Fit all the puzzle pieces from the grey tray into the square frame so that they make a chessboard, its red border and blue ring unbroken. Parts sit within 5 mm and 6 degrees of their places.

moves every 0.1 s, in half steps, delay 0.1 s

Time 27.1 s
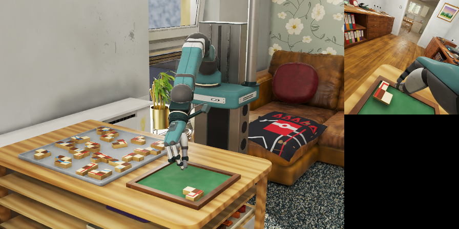C516 R508629555528593478440500420000t515538624i517555625m506543574e525552673

R499526516501500502500
R496556532
R494570533501498502500
R497566520
R499546508
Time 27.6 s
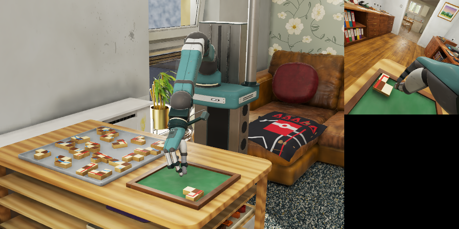C516 R508638560528594479440500420000t515538625i517556626m506543574e525551673

R500522503502500499500
hold
R500502500500500500500
hold
hold
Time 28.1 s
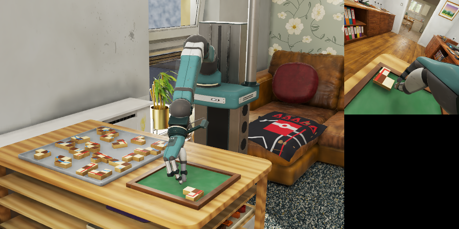C516 R508643561528594480440500420000t515538625i517556626m506543574e524554672

hold
hold
R500512500
R500524500
R500530500
R500528500
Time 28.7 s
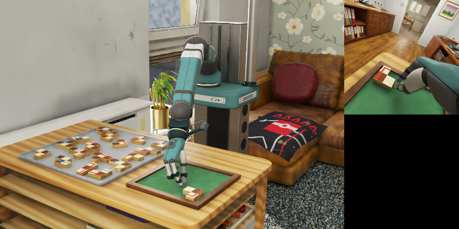C516 R508646561527594479440500420000t515538625i517556626m506543574e524555672

R505518497
R510508493500498500500
R511504492
R510500493500498500500
R505488497i499500500
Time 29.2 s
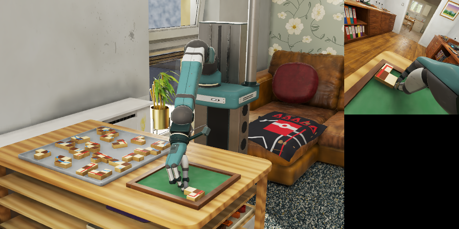C516 R509649560528594480441500419000t515538625i517556626m506543574e525558671

R500474500
R497462502
R497462502
R498474501
R500492500
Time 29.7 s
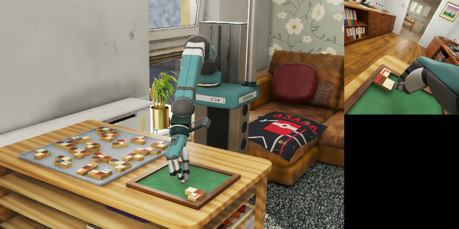C516 R510641560528594480441500419000t515537625i516556626m506543574e525554672

hold
hold
R491486529502498503500t500495500i500506500
R478472559505498507500t500484500i499516500
R465468596507496510500
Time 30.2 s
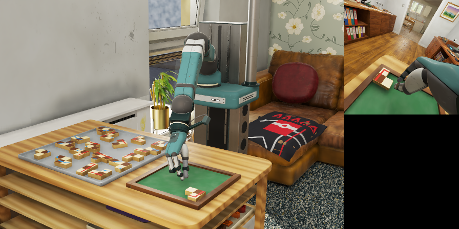C516 R508639563526595481442500419001t515535625i516559626m506543574e525551673

R459478615508494511500
R454486626509494513500
R454490628511494512500
R452496630512494514500
R452498630512494514500
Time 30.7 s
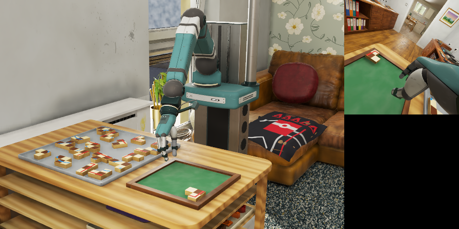C516 R497634593517598488445499416021t515522625i515572626m506543575e522528687

R452500630509496513500
R451502631509496513500
R451504631510496515500
R452506630512498514500
R451510631511500512500
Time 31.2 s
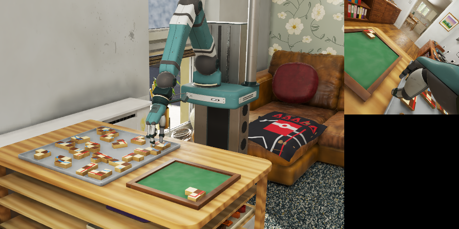C516 R485634626505600496449499414021t515522625i515572626m506543575e519515703

R449512632509502513500
R448516630510502515500
R449518629510504515500
R450526626509506513500
R454532618509508513500
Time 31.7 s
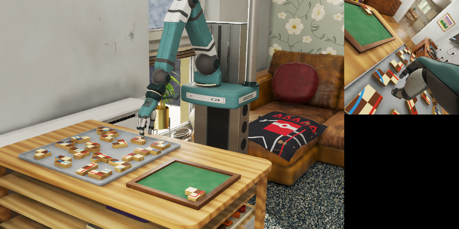C516 R473637659493600503447499415021t515522625i515572626m506543575e515508716

R462538591509506509500
R474538560506504505500
R485526530
hold
hold
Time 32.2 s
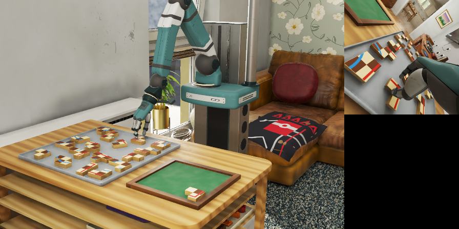C516 R467644676488599508443500418021t515522625i515572626m506543575e509510719

hold
R498502501500500500500
hold
R498502501
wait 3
R500512500
R500522500
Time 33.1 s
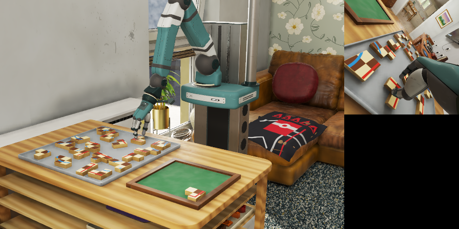C516 R466644676488599509443500418021t515522625i515572626m506543575e508510719

R500530500
R500532500
R500522500
R500510500
hold
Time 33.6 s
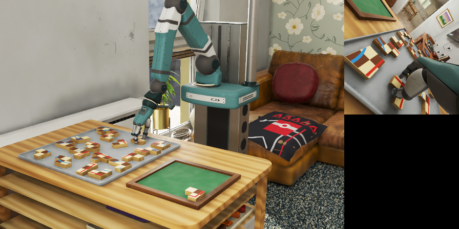C516 R467650676488599509443500418021t515522625i515572626m506543575e504514715

hold
Rt500507500i500494500
hold
Rt500506500i500493500
Rt500502499i500497499
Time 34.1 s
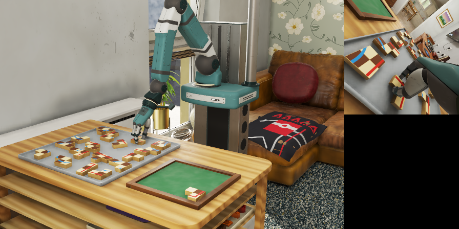C516 R467650676488599509443500418014t515526625i515568626m506543574e504514715

Rt500505498i501493498m500500498
Rt500508498i501492498m500500497
R498502501497508495500m500500497
R496502501492522489500m500500497
R494502502484534482500m500500497
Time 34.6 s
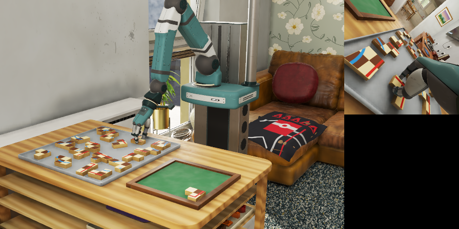C516 R467650676490599508440500420013t515526624i515567626m506544571e504514715

R494504502479542481500t501507499m500500497
R494504502476546480500
R492504503474546481500m500500497
R493504505473546482500
R496506505470546485500
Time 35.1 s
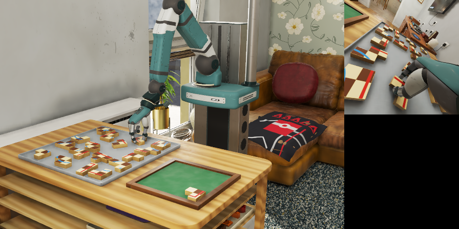C516 R466650676507599488415500448013t515526625i515567626m506544567e502514716

R496506505471542486500m500501498
R496506505473536490500
R497498502484520494500
R498482501500500500500
R500464490516478506500
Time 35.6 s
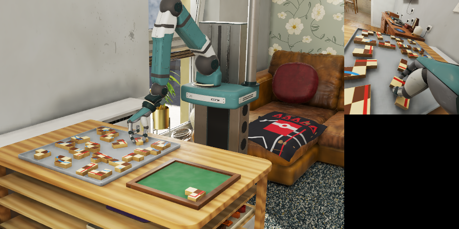C516 R465649676509593466403500474014t515526625i515567626m506545565e500516715

R503450476527460510500
R507448444525456511500
R512458406512462506500
R517472375504470502500
R519484364500474500500
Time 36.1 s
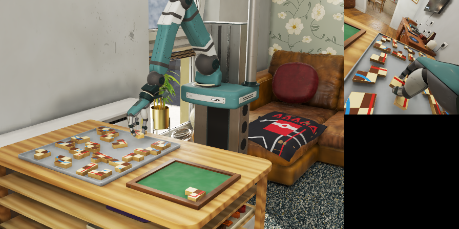C516 R466638663510598484416500446014t515526625i515567626m506545565e510509719

R522490362499478498500
R522494362499480498500
R521496360497480500500
R521500360498482501500
R522504362497484500500
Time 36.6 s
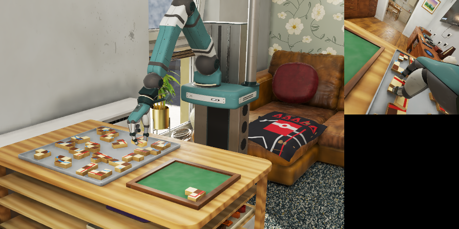C516 R471635628513598487428500431014t515526625i515567626m506545565e512516706

R522506362497484500500
R522508362498486501500
R520512363498486501500
R522518365497488500500
R520522368497490500500
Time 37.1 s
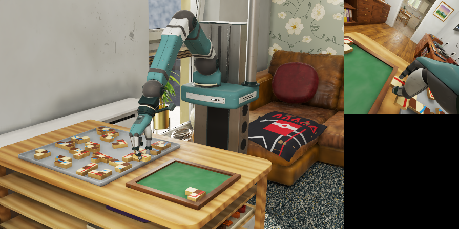C516 R476637593515598489438500422014t515526625i515567626m506545565e512531689

R516528391497492500500
R512534423
R506528457497498500500
R503516480
hold
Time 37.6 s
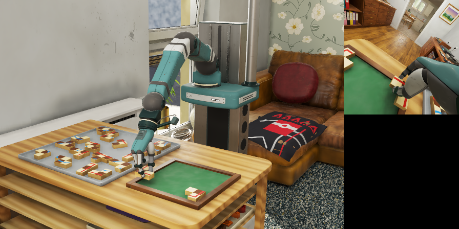C516 R479642572516598489442500418014t515526625i515567626m506545565e513551677

hold
hold
R497506500499504498500
R497508500497506495500
R498512501498506497500
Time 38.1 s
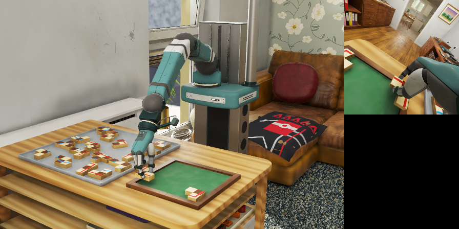C516 R479643572516598488441500419014t515526625i515567626m506545565e513552676

R500514500
R500516500
R500516500
R500518500
R500518500
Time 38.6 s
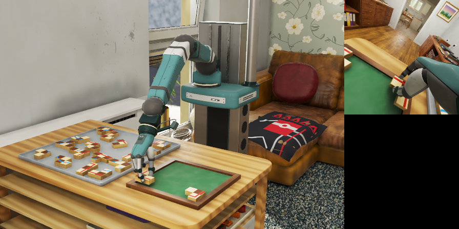C516 R479646572517598487440500420014t515526625i515567626m506545565e512553676

R497514500
R494506499
hold
hold
hold
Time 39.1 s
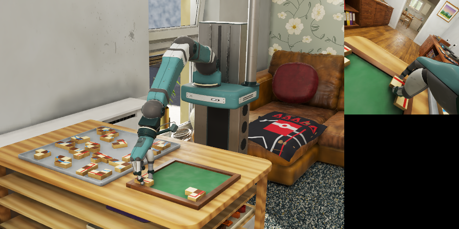C516 R479648572517598487440500420014t515526625i515566626m506545565e512555675

Rt500504499i500497499
Rt501500500i500499500
Rt500498500i500502500
Rt500496500i500504500
Rt500490500i500511500m500500502
Rt500481500i500519500m500499505
Rt500485500m500500506
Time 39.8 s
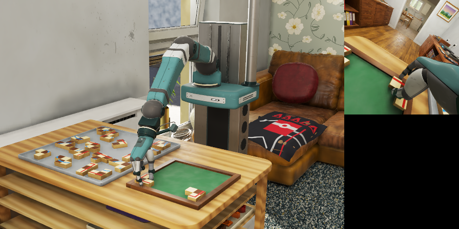C516 R479648572517598487439500420026t515519625i515575626m506544566e512555675

Rm500500506
Rm500500505
hold
R500490500
R500472500
